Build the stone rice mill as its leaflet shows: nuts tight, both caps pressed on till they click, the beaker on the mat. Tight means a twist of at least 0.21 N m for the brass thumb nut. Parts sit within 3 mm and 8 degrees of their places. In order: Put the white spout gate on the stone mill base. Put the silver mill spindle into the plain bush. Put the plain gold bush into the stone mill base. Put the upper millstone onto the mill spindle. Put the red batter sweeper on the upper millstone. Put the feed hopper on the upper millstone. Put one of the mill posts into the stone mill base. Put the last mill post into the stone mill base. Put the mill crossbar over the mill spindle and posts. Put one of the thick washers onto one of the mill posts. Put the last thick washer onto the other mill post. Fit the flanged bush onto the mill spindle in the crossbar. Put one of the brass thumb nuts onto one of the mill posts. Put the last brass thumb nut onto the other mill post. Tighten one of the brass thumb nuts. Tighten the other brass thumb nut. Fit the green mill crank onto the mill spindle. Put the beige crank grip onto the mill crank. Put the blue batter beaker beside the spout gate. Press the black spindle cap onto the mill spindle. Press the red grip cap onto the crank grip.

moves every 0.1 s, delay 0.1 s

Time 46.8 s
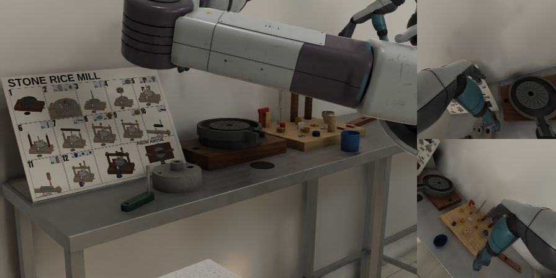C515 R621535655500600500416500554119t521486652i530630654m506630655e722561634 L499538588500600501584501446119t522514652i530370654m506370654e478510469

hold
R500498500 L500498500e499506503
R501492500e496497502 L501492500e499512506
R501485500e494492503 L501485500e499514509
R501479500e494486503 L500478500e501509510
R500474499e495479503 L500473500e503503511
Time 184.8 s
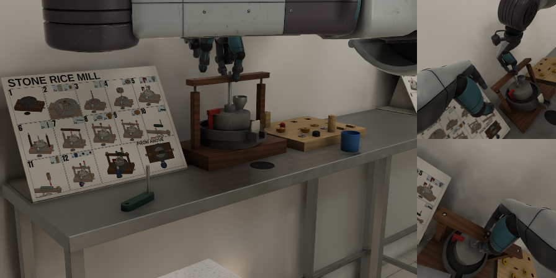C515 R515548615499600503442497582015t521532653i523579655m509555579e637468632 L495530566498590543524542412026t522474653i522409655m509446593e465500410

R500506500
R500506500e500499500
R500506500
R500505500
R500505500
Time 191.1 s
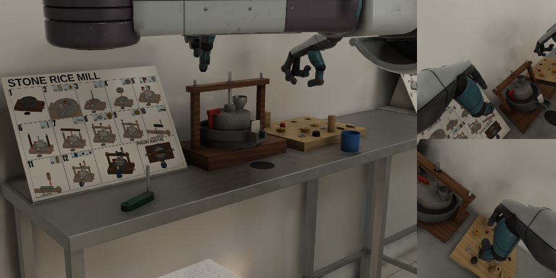C515 R572562640496600503427495568022t524528634i525588635m508555593e707484627 L495530566498590543524542413026t522474653i522409655m509446593e465499410

R499555501500496500500t501500500
R500554501500496500500i500499500
R500547501501497501500t501506499i501495499m500500497e492518504
R500538500501498501500t500502500i500499500m500499500e491512504
R500527500t500503499i501497499m500500499e493509503
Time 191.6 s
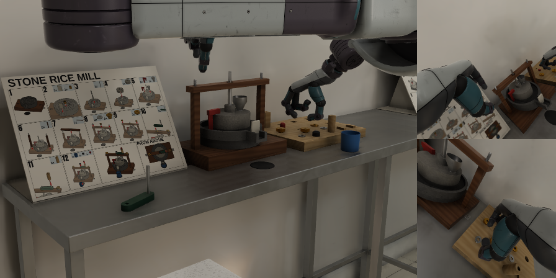C515 R573588641497600503422496562020t524530633i525585635m508555593e704494629 L495530566498590543524542412026t522474653i522409655m509446593e465500410

R500520499t499499500i499502500m500500501
R499510500i500502500m500500501
R500507500
R500503501
hold
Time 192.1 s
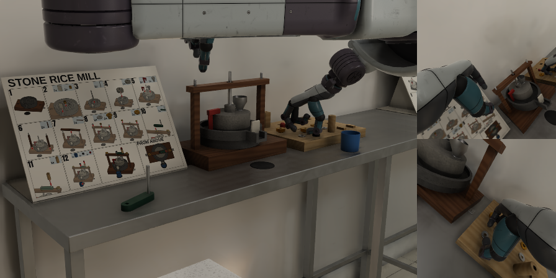C515 R572597641496600503422495562018t524531633i526585635m508554593e702498630 L495530566498590543524542412026t522474653i522409655m509446593e465500410

hold
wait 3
R500501499
hold
hold
hold
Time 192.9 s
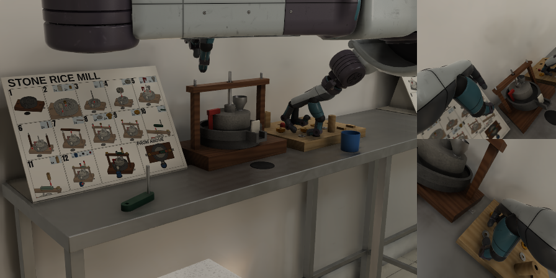C515 R572598641496600503422495562019t524531633i526586635m508554593e702498631 L495530566498590543524542412026t522474653i522409655m509446593e465500410

R501505500t500501500i500499500
R502509500499499499500t500504500i500496500
R502508500
R500503500t500504501i500496501
Ri500496501
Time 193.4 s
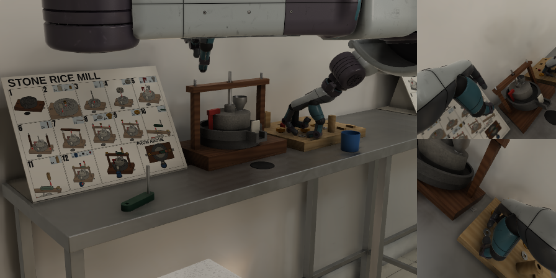C515 R573600641497600502421496561014t524534632i526582635m508554593e701499631 L495530565498590543524542412026t522474653i522409655m509446593e465500410

Rt500502501i500496501
Rt501502500i501495500
Rt501503500i501495500
Rt500503500i500495500
Rt500503500i500495500
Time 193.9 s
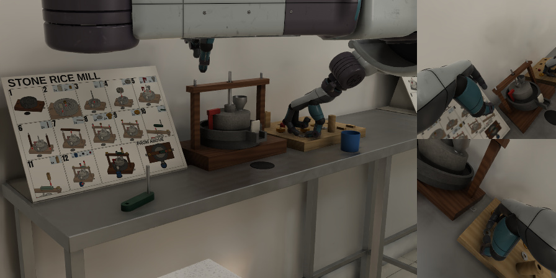C515 R573600641497600502421496561008t524537633i527576635m508554593e701499631 L495530565498590543524542412026t522474653i522409655m509446593e465500410

Rt500503500i500495500
Rt500499500i500499500m500500499
Rt501502499i501497499m500500497
Ri501497498m500499496
Rt501504499i501496499m500500496
Rm500500496
Rt500503499m500500496
